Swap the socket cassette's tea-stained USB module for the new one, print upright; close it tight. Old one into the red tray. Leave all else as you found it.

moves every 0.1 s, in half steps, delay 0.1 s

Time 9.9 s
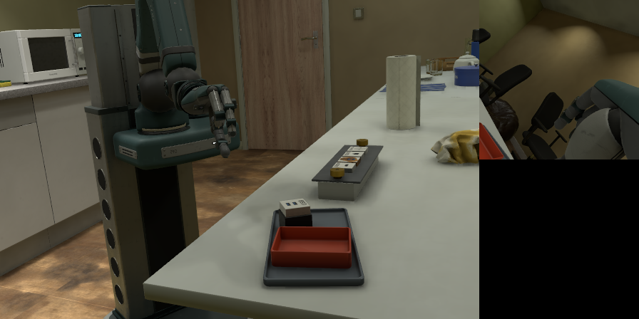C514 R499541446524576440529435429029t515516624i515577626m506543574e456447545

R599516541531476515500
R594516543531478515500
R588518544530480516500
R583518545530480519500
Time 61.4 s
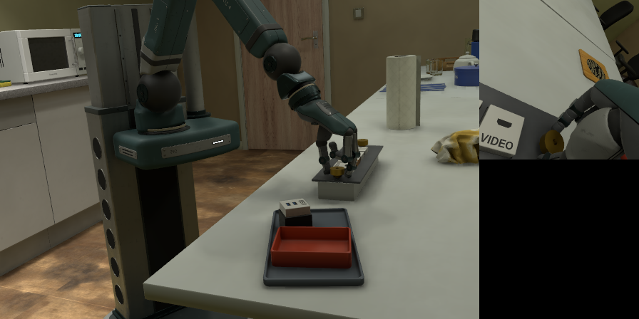C514 R544565477500600500571500430015t516525625i515567625m507544570e474453540

Rt498511498i501488498
hold
Rt497510498i503490498
Rt496511498i504490497
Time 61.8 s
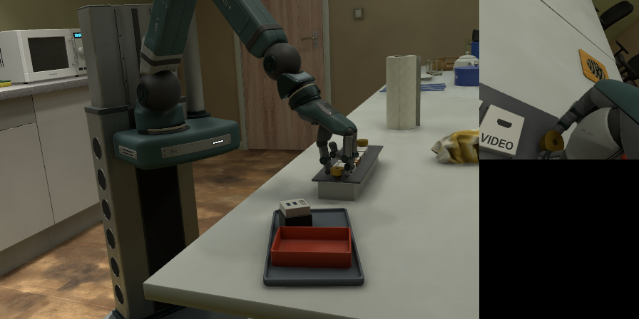C514 R544565477500600500571500430012t514527625i516564626m507544570e474453540

Rt495512498i505489497
Rt495513498i506489497
Rt495514498i505488497
Rt497514498i504488497
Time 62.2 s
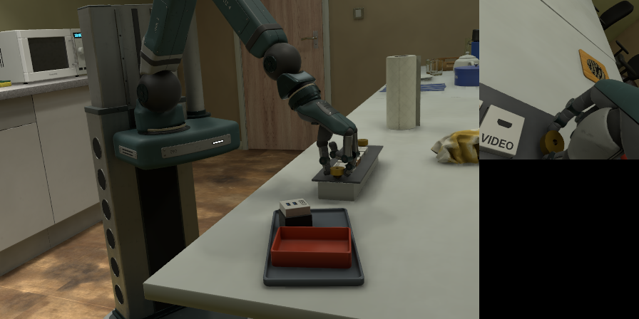C514 R544565477500600500571500430009t507529625i524562626m507544570e474453540

Rt499514498i501488497
Rt496504500i503497500
Rt496501500i504500500
Rt495499500i505502500
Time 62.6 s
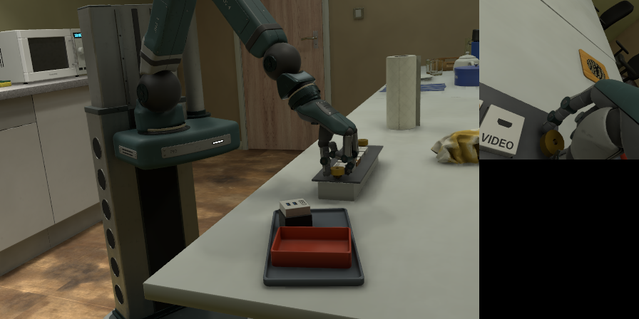C514 R544565477500600500571500430004t501532625i530559626m507544570e474453540

Rt498498500i502503500
Rt504494500i495507500
Rt512492500i487508500
Rt517492500i484507500
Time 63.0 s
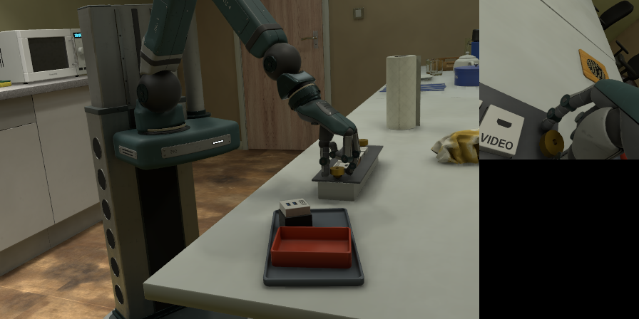C514 R544565477500600500571500430012t503528625i527566626m507544570e474453540

Rt514496499i488503500
Rt508503499i494496499
Rt503510498i499490498
Rt501512498i501487498
